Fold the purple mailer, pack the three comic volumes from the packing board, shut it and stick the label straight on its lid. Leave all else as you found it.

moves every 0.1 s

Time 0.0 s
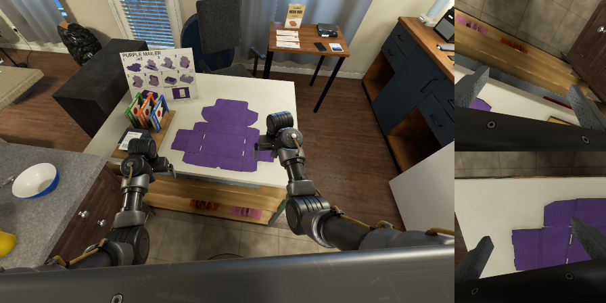C555 R545677364500600500400500495110e555634288 L425689346500600500400500495110e432640269

hold
L500499501
L501497505501503501500
L502494512504507502500
L503490520506511504500
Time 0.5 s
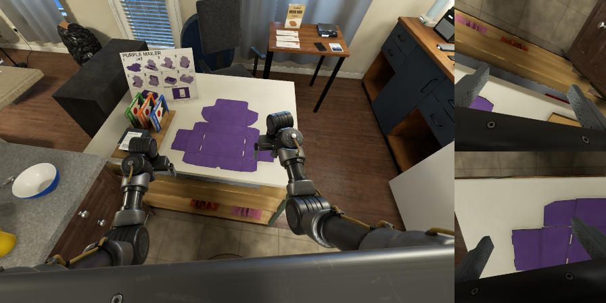C555 R545677364500600500400500495110e555634288 L426688348499600502400499499110e431640270

L505485528508516506500
L508481535510520508500
L512476541512525510500
L516473545513529511500
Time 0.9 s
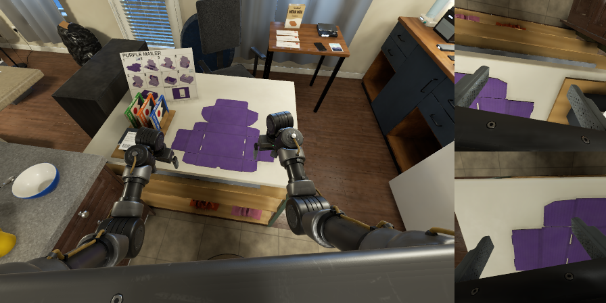C555 R545677364500600500400500495110e555634288 L429681362491598517404486525110e427637276

L520470547514534513500
L524468546514538515500
L527468543514541517500
L530471538512543518500
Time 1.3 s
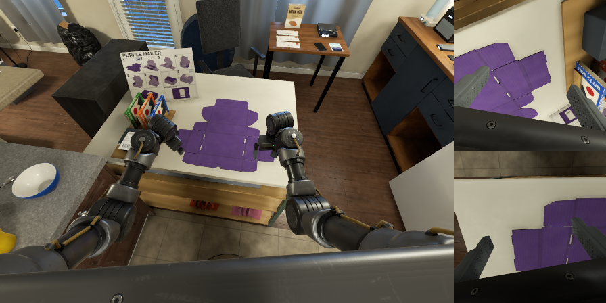C555 R545677364500600500400500495110e555634288 L438669380486590542433460563110e420630286

L531476531510545520500e478476526
L529483524507547522500e476472527
L524492515504548523500e474470525
L516500506501548525500e474468523
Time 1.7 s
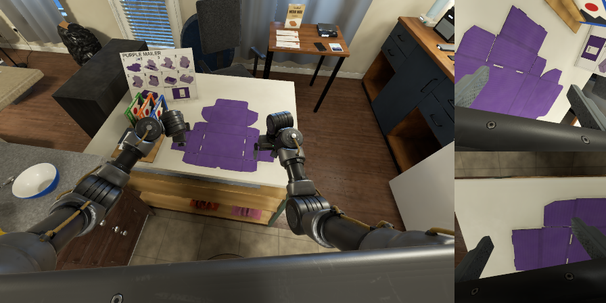C555 R545677364500600500400500495110e555634288 L450662390493581558498441581110e411619297

L505508497497547526500e473467521
L494513490494545526500e473463521
L485514486491542524500e475461520
L479509486489540522500e476457520
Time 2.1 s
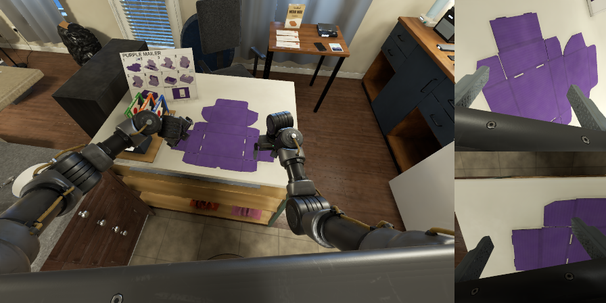C555 R545677364500600500400500495110e555634288 L449666388499583556565458564110e401605305

L476502487488537518500e480453520
L475494488488533514500e483449520
L476486489488530511500e485446518
L475480488487526509500e488445516
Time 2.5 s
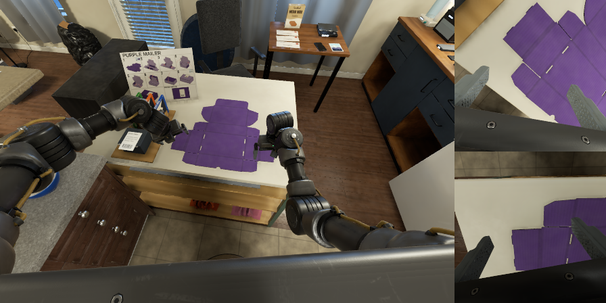C555 R545677364500600500400500495110e555634288 L440665383504591542594483529110e393585313

L473476488487522507500e491446513
L470473487487518506500e492448509
L466472486487515505500e492450505
L465472484487512504500e493455503
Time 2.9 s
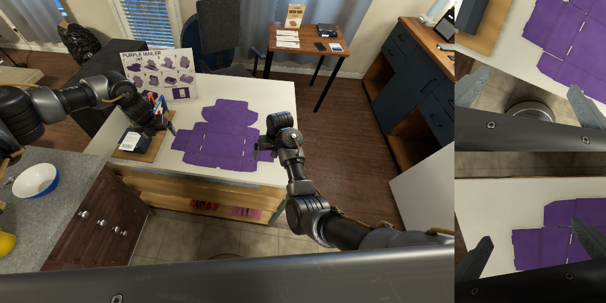C555 R545677364500600500400500495110e555634288 L427655378504597524600495505110e389565317

L466473483488509503500e493460501
L467473483489507503500e495461498
L470474485490504503500e496467498
L474477486491503502500e498472498
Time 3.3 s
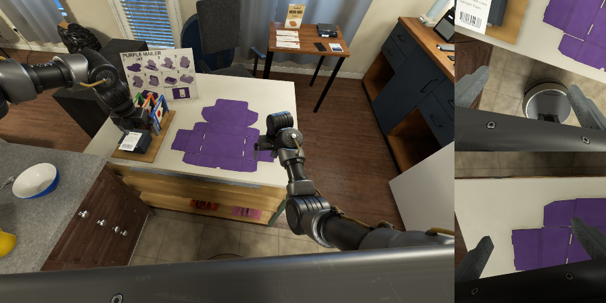C555 R545677364500600500400500495110e555634288 L414644371501600509600499495110e386550316

L478481487492502501500e498477497
L482484490494501501500e498482497
L487489493e499488498
L493492496498500500500
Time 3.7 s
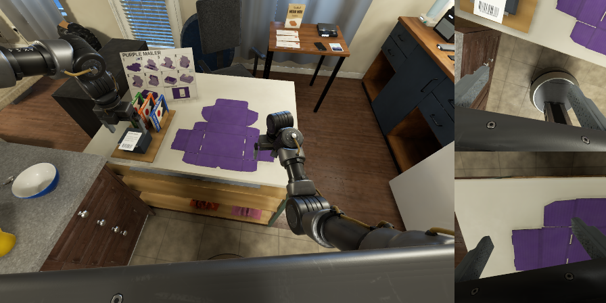C555 R545677364500600500400500495110e555634288 L406637367500600501600500493110e385542315

hold
hold
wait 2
L500500500
hold
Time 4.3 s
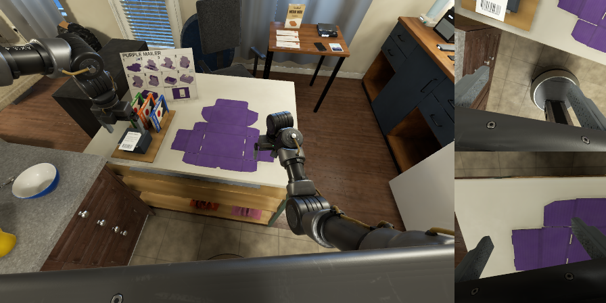C555 R545677364500600500400500495110e555634288 L405637367500600500600500493110e385541314

R500499502502499499500
R501498507504498499500
R501496512508497498500
R500494517511495497500
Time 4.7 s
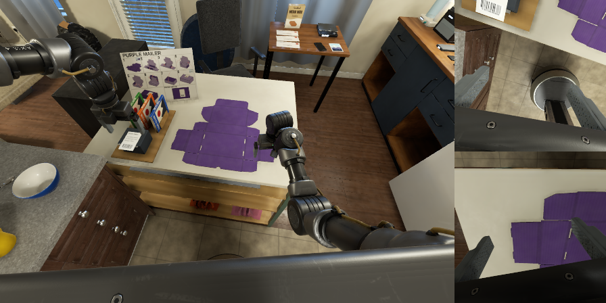C555 R545676368502600508400503492110e556634288 L405637367500600500600500493110e385541314

R497491522515493496500
R494489525518491496500
R489487526520489496500
R482486525522486496500
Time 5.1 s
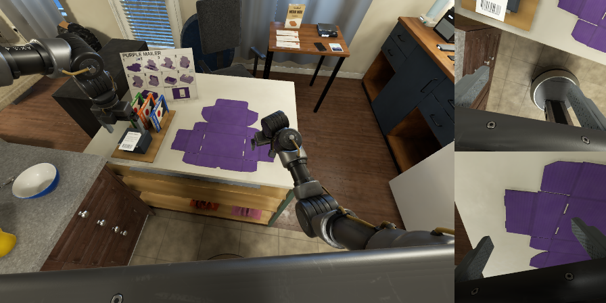C555 R542671378505594533403513480110e562634288 L405637367500600500600500493110e385541314

R474485522523482498500
R465486514523478500500e527501496
R455488504522474501500e531500496
R446492491521471503500e533499495
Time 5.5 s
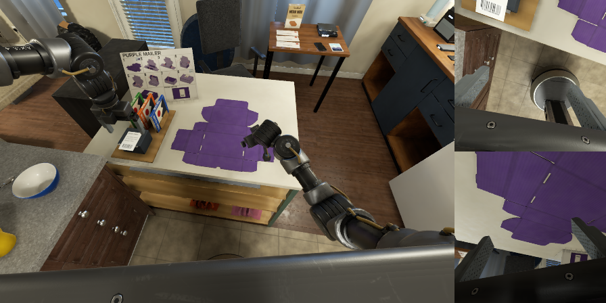C555 R526666382492580560413524456110e573634287 L405637367500600500600500493110e385541314

R439495478518467505500e531497496
R435496468515463505500e531491504
R437493466512461503500e528483517
R446491470511460499500e524473531
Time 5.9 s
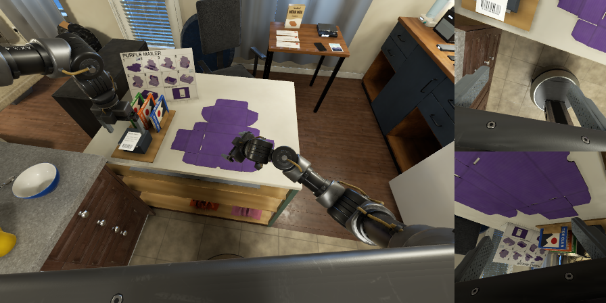C555 R501664371457566562443533425110e585631289 L405637367500600500600500493110e385541315

R459492475510460495500e522464539
R474499475508460492500e521458542
R490504473506460489500e520453542
R504503474506461485500e517449541
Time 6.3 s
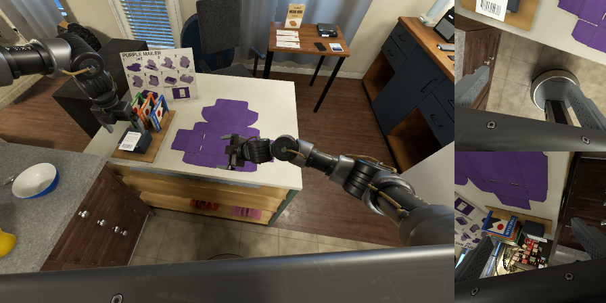C555 R492664360437567539494546412110e593616304 L405637367500600500600500493110e385541314

R512496479508462483500e512446539
R516490485510463482500e506445536
R522487490511464481500e503444532
R530486495511466480500e502441529
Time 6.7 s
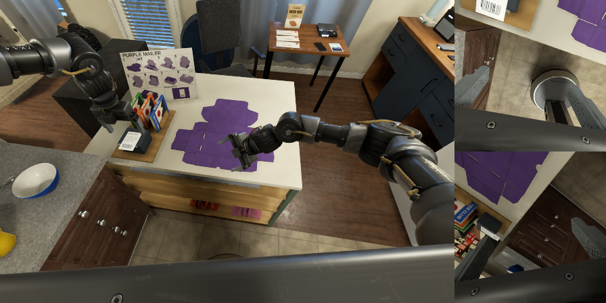C555 R500660354442579518548552430110e597594318 L405637367500600500600500493110e385541314

R537486498509468479500e501443524
R544485500508471479500e501445519
R548483502506475480500e502447514
R552481504504478481500e502447511
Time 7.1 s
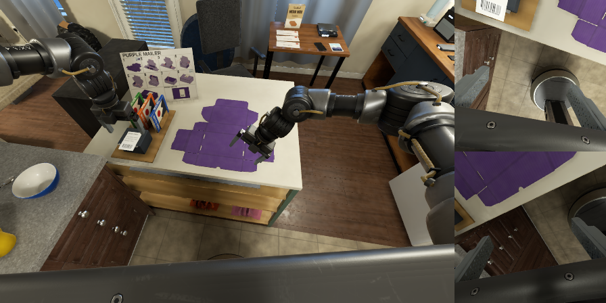C555 R518654354461592508583539460110e598572326 L405637367500600500600500493110e385541314

R552481505502480481500e500450508
R552480505502483482500e502455504
R549478504501486484500e503458502
R547478504500488485500e502460500
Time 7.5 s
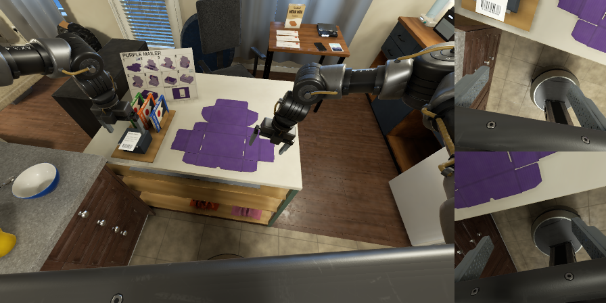C555 R538647355481598503596519481110e600554328 L405637367500600500600500493110e385541314

R542478503499490487500e500466499
R537480502499492489500e500473498
R531482502499494491500e502477497
R524486502499496492500e500481498
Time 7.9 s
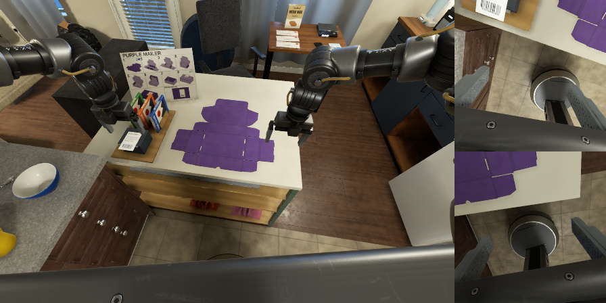C555 R552639356495600500599505491110e601543327 L405637367500600500600500493110e385541315

R518489501499497494500e500484498
R511493500500498496500
R505496500
hold
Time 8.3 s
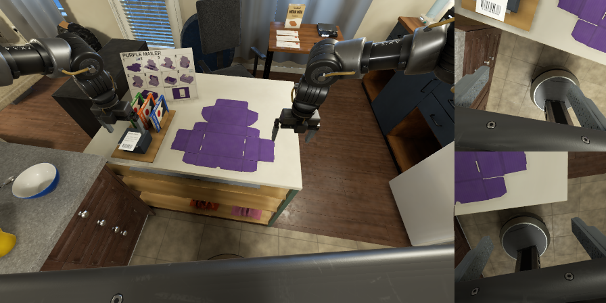C555 R556637356500600500600500493110e601538326 L405637367500600500600500493110e385541315

hold
hold
B504500499
B514500496
B527500493
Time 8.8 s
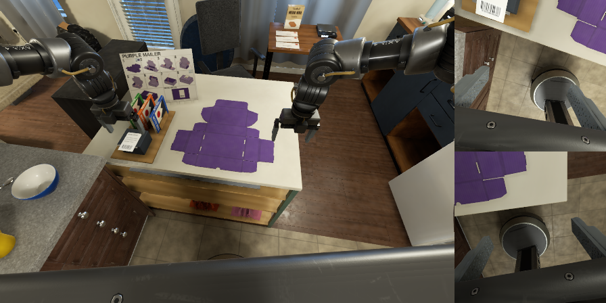C555 R556636357500600501600500493110e601538328 L405636367500600501600500493110e385541316

B539500490
B548499487
B554499485
B555499486
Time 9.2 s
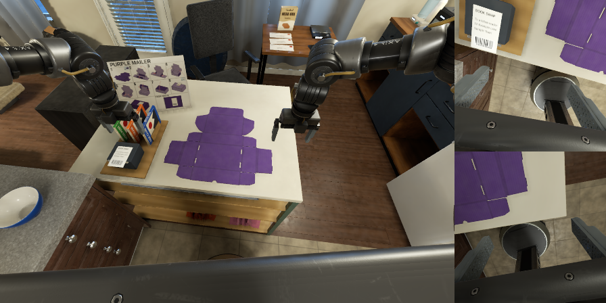C555 R556637356500600500600500493110e601538326 L405637367500600500600500493110e385541314

B551499488
B544499488
B534500491
B522500495
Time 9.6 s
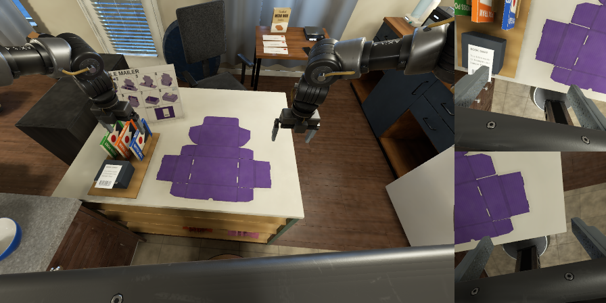C555 R556637356500600500600500493110e601538325 L405637366500600500600500493110e385541313

hold
R500498496
hold
hold
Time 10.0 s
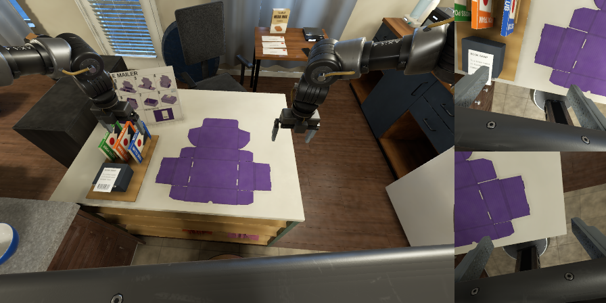C555 R556637356500600500600500493110e601538327 L405637367500600500600500493110e385541315

hold
hold
hold
hold
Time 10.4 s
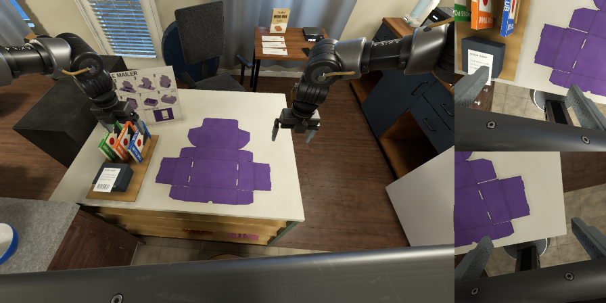C555 R556637356500600500600500493110e601538325 L405637366500600500600500493110e385541314

hold
hold
hold
R500501501 L500501501
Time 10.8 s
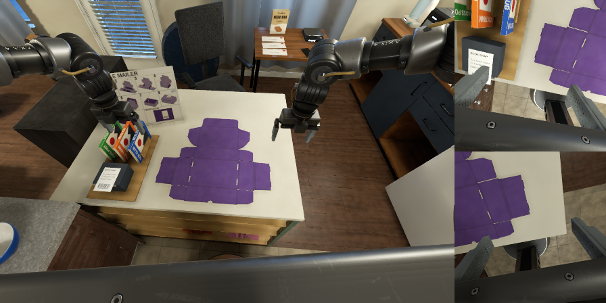C555 R556637356500600500600500493110e601538327 L405636367500600500600500493110e385541315

R500504501e500504500 L500504501e500504500
R500510500e500510500 L500510500e500510500
R500517499e500517500 L500517499e500517500
R500523499e500522500 L500523499e500522500
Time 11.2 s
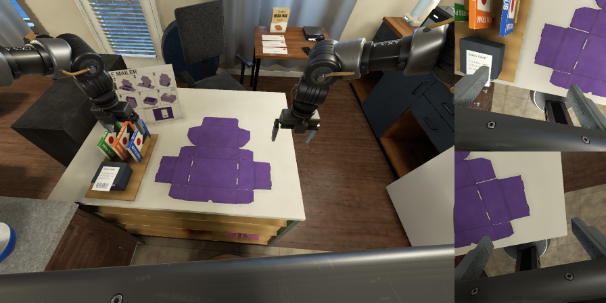C555 R556637356500600500600500493110e601538326 L405637367500600500600500493110e385541315

R500528500e500526501 L500528500e501526500
R500527501e500526501 L500527501e501526500
R500525501e500525500 L500526501e500525500
R500523500e500523500 L500523500e500524500
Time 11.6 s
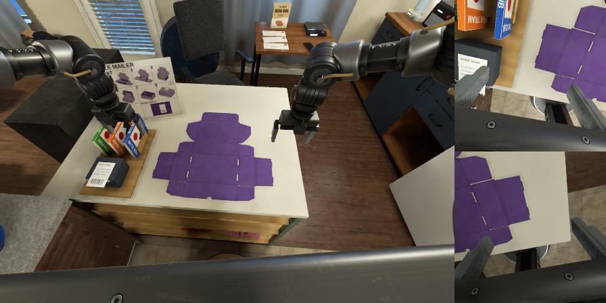C555 R556638356500600500600500493110e601539326 L405638367500600500600500493110e385542314

R500524499e500524500 L500524498e500524500
R500523499e500524500 L500522499e499523500
R500520500e500522500 L500520500e500521500
R500521500e500521500 L500521500e500521500
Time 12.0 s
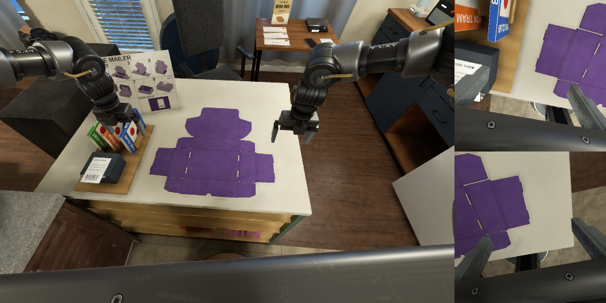C555 R556638356500600500600500493110e601540327 L405638367500600500600500493110e385542315

R500521500e500521500 L500521500e500521500
R500521500e500521500 L500521500e500521500
R500520500e500521500 L500520500e500521500
R501520500e500521500 L500520499e500521500
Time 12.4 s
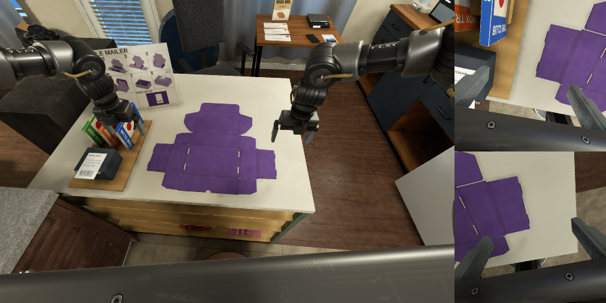C555 R556638356500600500600500493110e601539327 L405638367500600500600500493110e385542315

R500517500e501518499 L500517500e499518499
R500511500e501512499 L500511500e499513499
hold
hold
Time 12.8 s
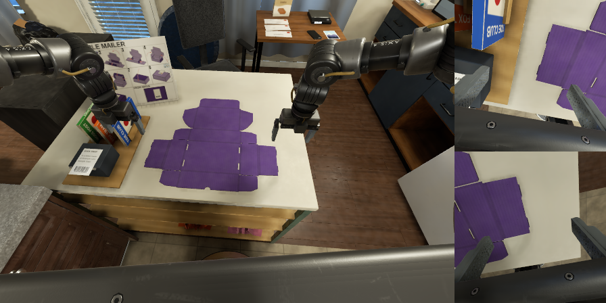C555 R556637356500600500600500493110e601538326 L405637367500600500600500493110e385541314

hold
hold
hold
R501512498500501500460 L505511501500501500460
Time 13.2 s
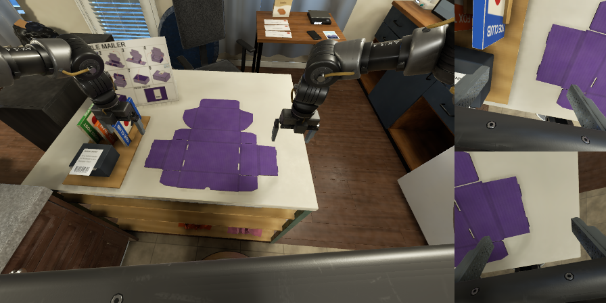C555 R556637356500600500600500493110e601538326 L405637367500600500600500493110e385542314

R502522496500501500460 L509521501500501500460
R504529497500501500460 L509528501500501500460
R503529501500500500460 L505529503500500500460
R502530502500500500460 L501530503500500500460
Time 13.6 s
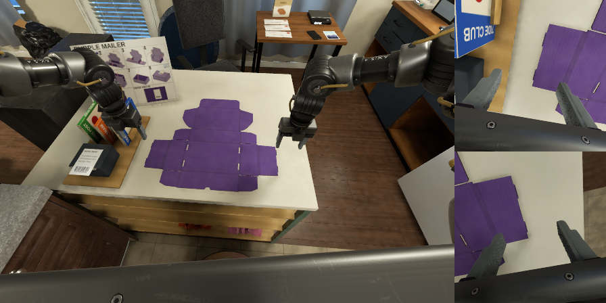C555 R557647356500600500600500492066e601545327 L408647367500600500600500492070e388548317

R501527502500500500460 L499528503500500500460
R501517501500500500460 L499518502500500500460
R501506501501500500463 L499507500500500500460
L500500499
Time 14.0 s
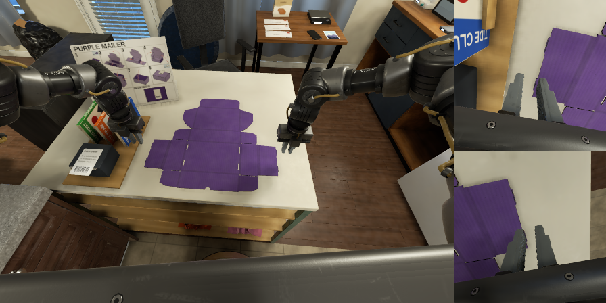C555 R558655356500600500600500492008e600551328 L408655368500600499600500492012e390554318

L500499499
hold
hold
hold
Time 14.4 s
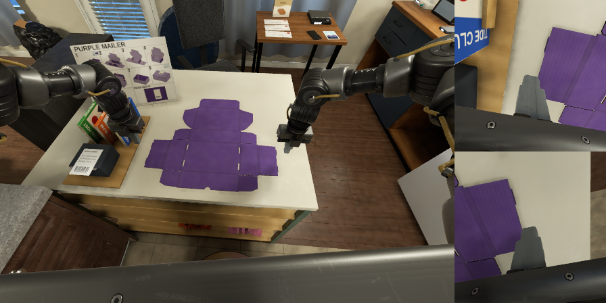C555 R558655356500600500600500492000e600551328 L408655368500600500600500492000e390554318

R499516499 L501516500
R499531499 L502531500
R499541499499500500500 L502541500
R498538501 L502538501
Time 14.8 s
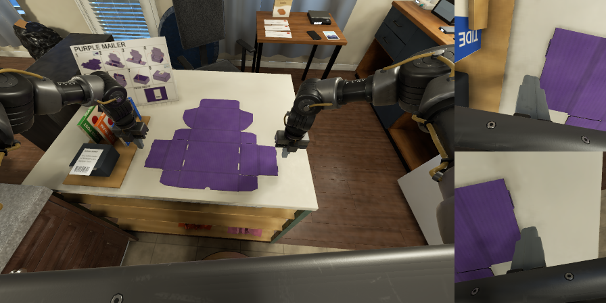C555 R557665356500600500600500492000e598558329 L408664369500600499600499492000e393561319

R498528500 L501528500
R499515500 L501515499
R500508499 L500508499
R500507499 L500507499
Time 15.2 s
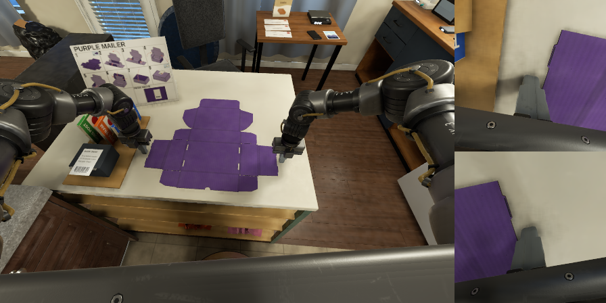C555 R557673356500600500600500492000e595564329 L409673368500600500600500492000e396567320

L500505500
hold
hold
R497504500 L504504500
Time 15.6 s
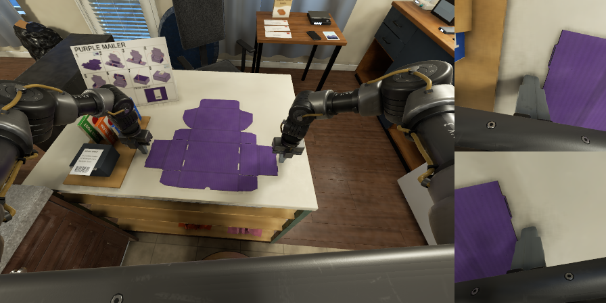C555 R557673357500600500600500492000e595564329 L409673369500600500600500492000e396568320

R493503500 L508502500
R489502500 L512502499500501500500
R486502500500500501500 L512502499
R490500500 L509500499
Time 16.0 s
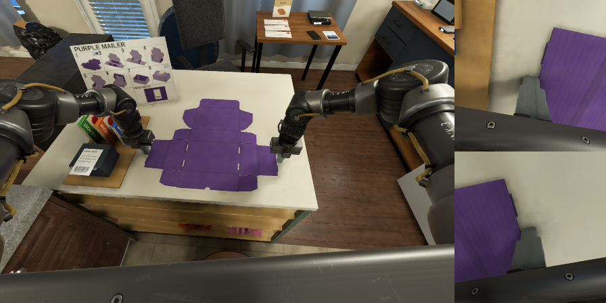C555 R554673357501600500600499492000e593564330 L411673368499600500600501492000e397567320

R495497500 L505497500
R494491500 L505491500500500499500
R494485500 L506485500
R491480500 L509480499
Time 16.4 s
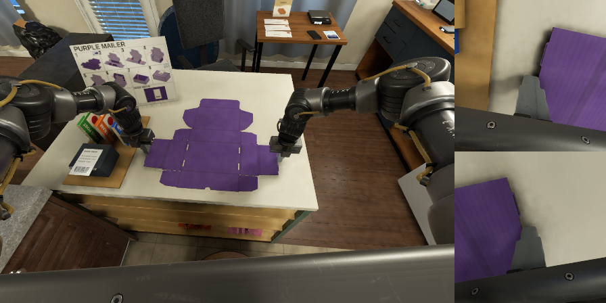C555 R554670356502600500600498492000e593563330 L412670368498600500600502492000e396565320

R489478501 L512479499
R484477501 L516478499
R484479502 L515480499
R498490501 L502490500
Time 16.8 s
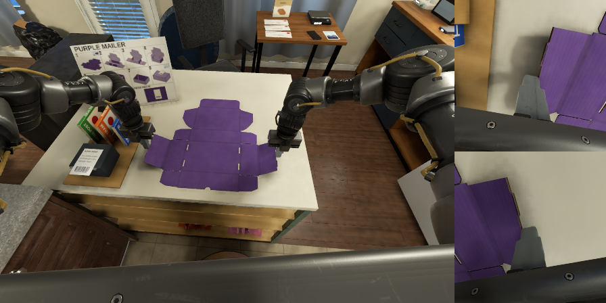C555 R551661357501600500600498492000e592557331 L415661368499600500600501492000e395559320

R515506499 L485505502
R517524499 L483524502
R508535499 L492535500
R499528500 L501528500
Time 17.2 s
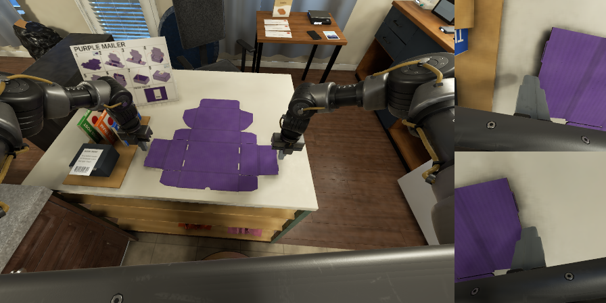C555 R555669356500600500600500492000e595562329 L411669368500600500600500492000e395564320

R495512501 L504512500
R494495501 L506495500
R493485499 L508486498e499487502
R489479500 L511480499
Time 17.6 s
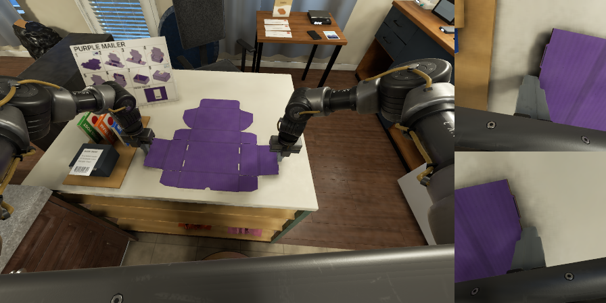C555 R554669356501600500600499492000e594563330 L412669368499600500600501492000e396564320

R485478501e493483504 L515478499
R481479501 L519479499
R478481502 L522482499
R475485502 L525487499
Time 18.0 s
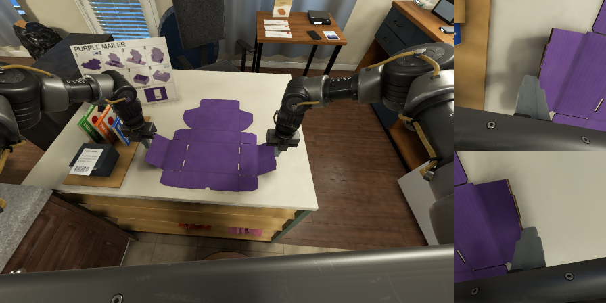C555 R549660357501600500600499492000e591557332 L417660368499600500600501492000e396558321

R473489502 L528490498
R472494502 L529495498
R474497503 L526498499
R474499502 L526499498
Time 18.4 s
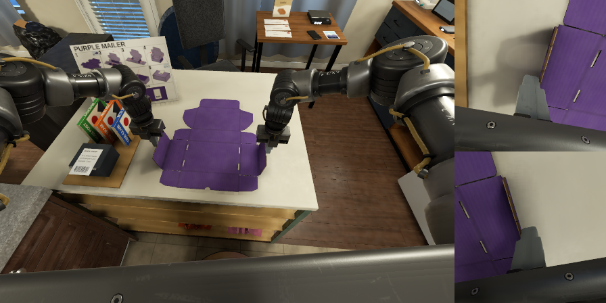C555 R538657358500600500600500492000e584555333 L427657367499600500600501492000e399556322

R474502501 L526501498
R475506501 L525506497
R477510501 L523511498
R480514502 L520514498
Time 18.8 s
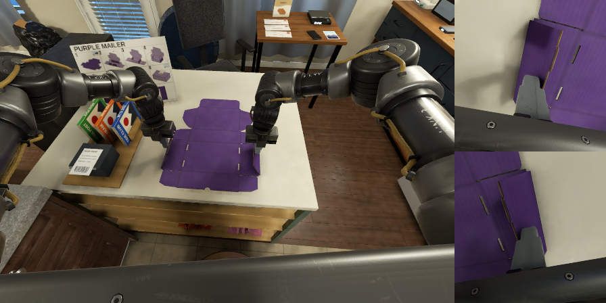C555 R529659358500600500600500492000e575558335 L437659366500600500600500492000e405558324

R483516502 L517516499
R488517501 L513517499
R492518501 L509518500
R496517500 L504517500
